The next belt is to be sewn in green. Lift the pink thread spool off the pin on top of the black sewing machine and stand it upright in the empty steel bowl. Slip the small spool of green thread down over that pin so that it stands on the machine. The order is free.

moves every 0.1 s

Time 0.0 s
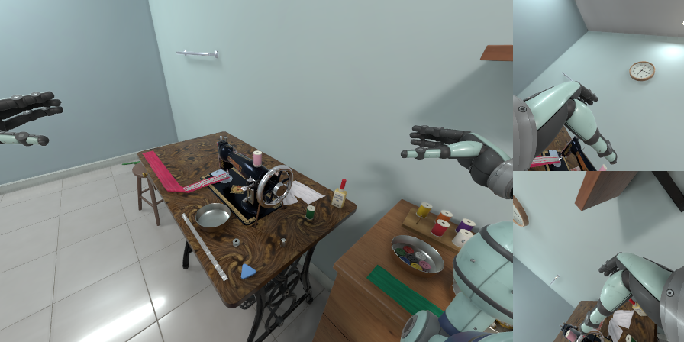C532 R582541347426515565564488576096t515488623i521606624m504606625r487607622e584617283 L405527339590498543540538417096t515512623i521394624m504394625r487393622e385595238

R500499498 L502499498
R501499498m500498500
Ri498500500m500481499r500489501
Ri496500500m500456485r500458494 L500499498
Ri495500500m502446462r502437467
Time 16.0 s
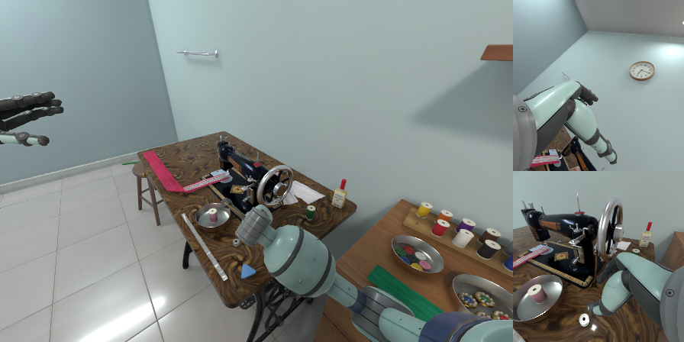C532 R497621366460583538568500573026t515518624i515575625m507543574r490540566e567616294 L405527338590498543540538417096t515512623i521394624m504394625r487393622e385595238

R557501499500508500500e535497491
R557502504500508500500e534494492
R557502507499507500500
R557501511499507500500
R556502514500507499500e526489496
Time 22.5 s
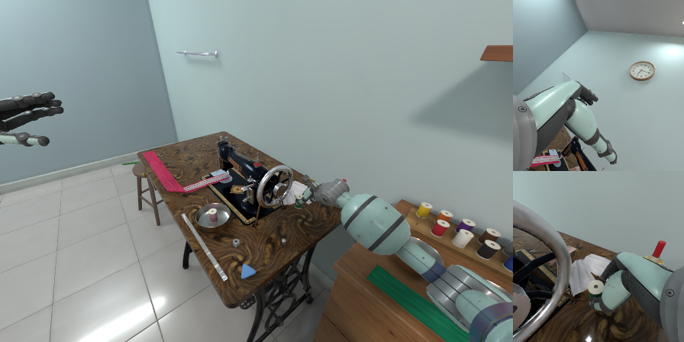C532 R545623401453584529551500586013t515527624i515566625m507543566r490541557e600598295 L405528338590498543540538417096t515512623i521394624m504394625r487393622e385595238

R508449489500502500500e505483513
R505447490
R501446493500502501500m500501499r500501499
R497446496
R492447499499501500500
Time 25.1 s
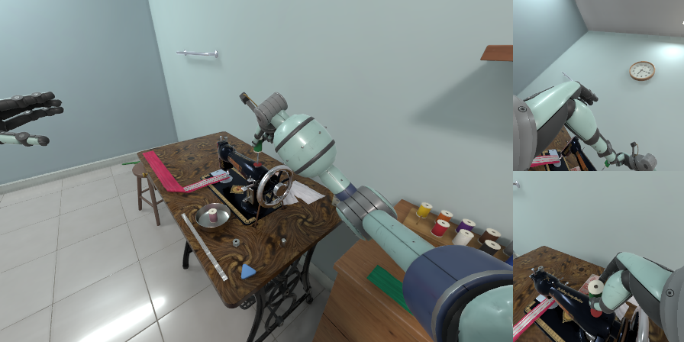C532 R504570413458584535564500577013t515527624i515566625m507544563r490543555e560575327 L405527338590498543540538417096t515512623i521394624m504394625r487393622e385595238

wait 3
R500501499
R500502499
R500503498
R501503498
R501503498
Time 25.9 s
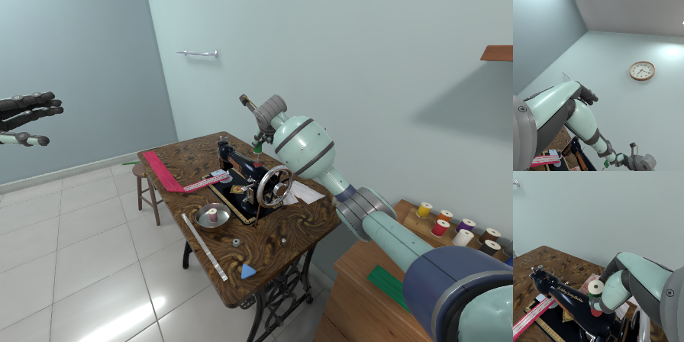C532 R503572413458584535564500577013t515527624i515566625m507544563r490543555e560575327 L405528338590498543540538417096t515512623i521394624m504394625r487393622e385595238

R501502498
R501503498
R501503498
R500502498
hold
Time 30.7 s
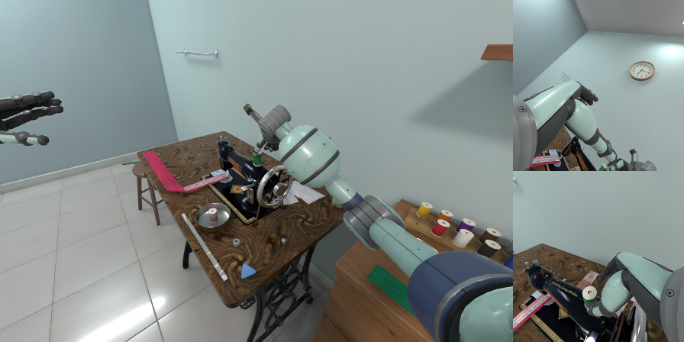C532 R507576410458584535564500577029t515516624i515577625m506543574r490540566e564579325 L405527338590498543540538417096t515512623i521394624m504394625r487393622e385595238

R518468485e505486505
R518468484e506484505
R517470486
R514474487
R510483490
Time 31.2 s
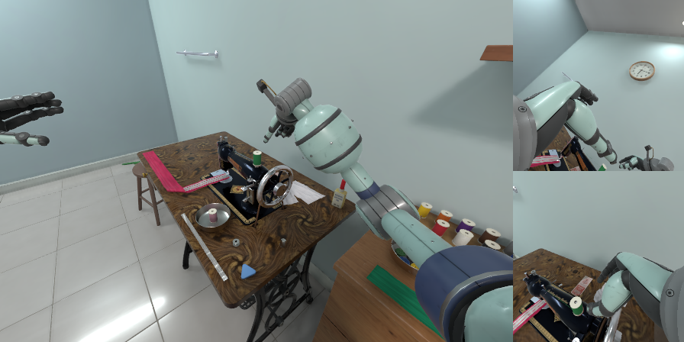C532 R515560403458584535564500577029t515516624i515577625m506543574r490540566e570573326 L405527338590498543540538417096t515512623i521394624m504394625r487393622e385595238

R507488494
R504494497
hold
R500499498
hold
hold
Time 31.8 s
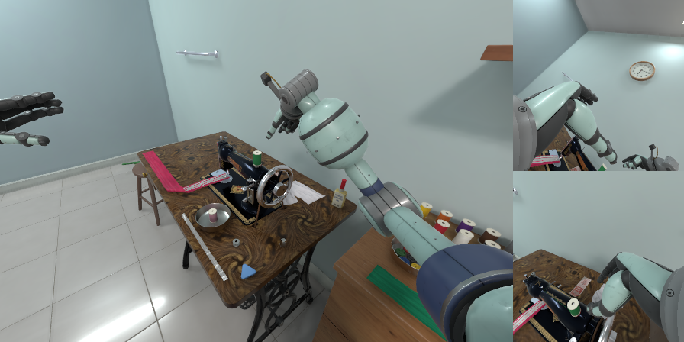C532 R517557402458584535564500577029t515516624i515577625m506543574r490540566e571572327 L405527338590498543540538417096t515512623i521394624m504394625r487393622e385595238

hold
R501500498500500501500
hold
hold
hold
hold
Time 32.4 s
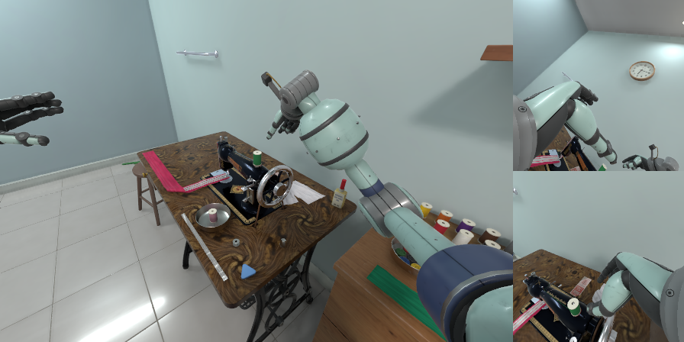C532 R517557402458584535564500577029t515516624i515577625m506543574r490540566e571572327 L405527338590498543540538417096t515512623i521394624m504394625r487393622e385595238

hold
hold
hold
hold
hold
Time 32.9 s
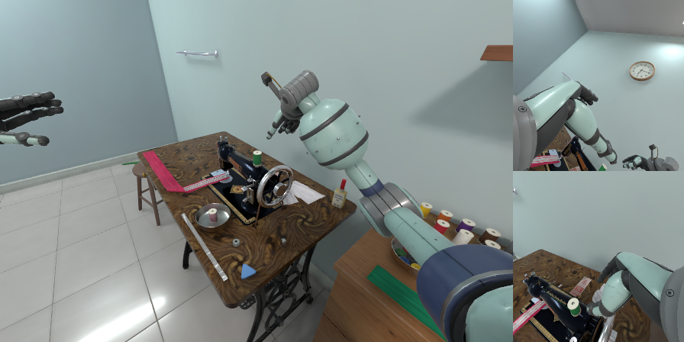C532 R517557402458584535564500577029t515516624i515577625m506543574r490540566e571572327 L405527338590498543540538417096t515512623i521394624m504394625r487393622e385595238

done
